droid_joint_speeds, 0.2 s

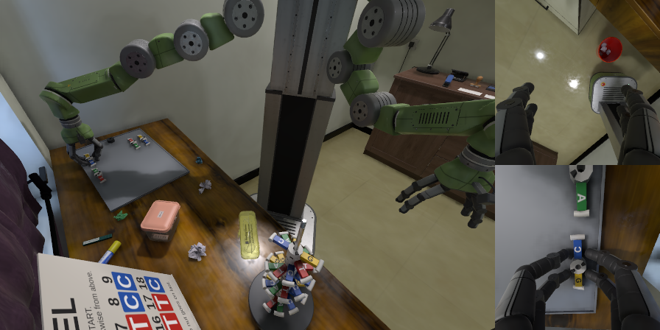R joints 67 65 -5 15 154 89 117, 318 -752 21, 0 0 -100, 87 -50 0, 23, tips 18 -20 146, 18 19 146, -18 19 146, -18 -19 146. L joints 35 -36 86 69 105 165 160, 358 388 156, 0 0 -100, 0 -100 0, 126, tips 18 74 147, 18 -74 147, -18 -74 147, -18 74 147. Torso joints 686. Base. Camera 840 27 579, -76 -19 -63, -27 96 3

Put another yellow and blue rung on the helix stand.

[0.00, -0.02, 0.03, 0.00, 0.00, 0.01, 0.00, 0.82, 0.000, 0.000, 0.000, 0.000, 0.000, 0.000, 0.000, 0.000, 0.000, 0.000, 0.000, 0.000, 0.00, 0.00, -0.01, 0.01, 0.00, 0.00, 0.00, 0.00, 0.000, 0.000, 0.000, 0.000, 0.000, 0.000, 0.000, 0.000, 0.000, 0.000, 0.000, 0.000, 0.002, 0.000, 0.000, 0.00]
